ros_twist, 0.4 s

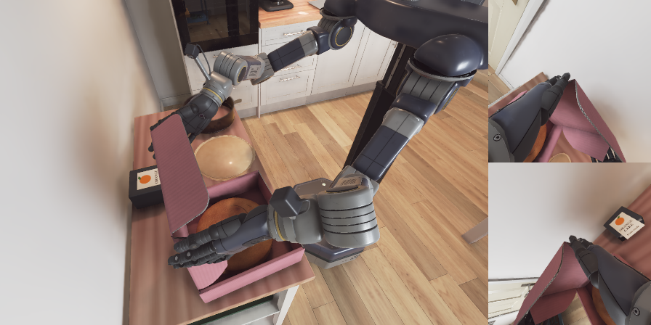R 682 179 341, 30 95 -14, 79 -32 -53, 30, tips 56 104 74, 27 143 97, 4 153 102, -18 146 95, -40 125 83. L 665 347 341, 47 -87 -14, -71 -47 52, 30, tips 56 -104 74, 27 -144 97, 5 -154 102, -17 -147 95, -40 -127 78. Base. Camera 641 588 694, -16 -66 -74, -96 28 -4

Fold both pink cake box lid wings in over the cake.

right_twist: {linear: {x: -0.097, y: -0.007, z: -0.039}, angular: {x: 0.05, y: -0.20, z: -0.03}}
right_gripper: {position: 0.029}
right_thumb: {thumb_x: 0.000, thumb_y: 0.000, thumb_z: 0.000}
right_index: {index_x: 0.000, index_y: 0.000, index_z: 0.000}
right_middle: {middle_x: 0.000, middle_y: 0.000, middle_z: 0.000}
right_ring: {ring_x: 0.001, ring_y: -0.006, ring_z: 0.005}
right_little: {little_x: 0.000, little_y: -0.007, little_z: 0.007}
left_twist: {linear: {x: -0.097, y: -0.012, z: -0.038}, angular: {x: -0.01, y: -0.19, z: 0.01}}
left_gripper: {position: 0.030}
left_thumb: {thumb_x: 0.000, thumb_y: 0.000, thumb_z: 0.000}
left_index: {index_x: 0.000, index_y: 0.000, index_z: 0.000}
left_middle: {middle_x: 0.000, middle_y: 0.000, middle_z: 0.000}
left_ring: {ring_x: 0.000, ring_y: 0.000, ring_z: 0.000}
left_little: {little_x: 0.001, little_y: 0.001, little_z: 0.006}
cmd_vel: {linear: {x: 0.000, y: 0.000}, angular: {z: 0.000}}
